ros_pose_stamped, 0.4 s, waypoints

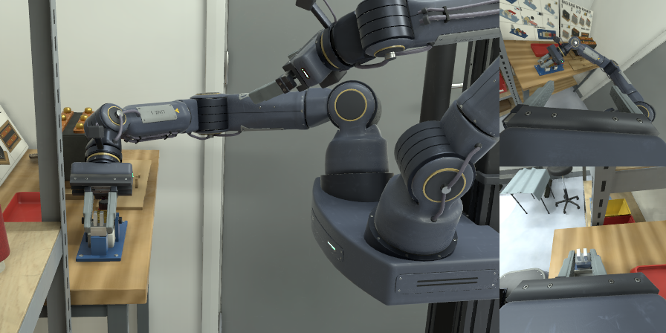R 609 31 63, 7 77 -63, 100 -8 1, 28. L 317 144 354, 47 -76 -45, -66 -64 40, 110. Base. Camera 569 1213 551, -18 -93 -30, -98 18 3
right_pose: {position: {x: 0.6088, y: 0.0308, z: 0.0629}, orientation: {x: -0.663, y: -0.613, z: -0.319, w: 0.289}}
right_gripper: {position: 0.0276}
left_pose: {position: {x: 0.3172, y: 0.1436, z: 0.3538}, orientation: {x: 0.820, y: -0.234, z: 0.386, w: 0.353}}
left_gripper: {position: 0.1100}
base: {forward: 0.0000, left: 0.0000, turn_left: 0.000}

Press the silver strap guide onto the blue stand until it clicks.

right_pose: {position: {x: 0.6087, y: 0.0297, z: 0.0620}, orientation: {x: -0.667, y: -0.615, z: -0.311, w: 0.284}}
right_gripper: {position: 0.0009}
left_pose: {position: {x: 0.3182, y: 0.1438, z: 0.3537}, orientation: {x: 0.820, y: -0.234, z: 0.386, w: 0.353}}
base: {forward: 0.0001, left: 0.0000, turn_left: 0.000}
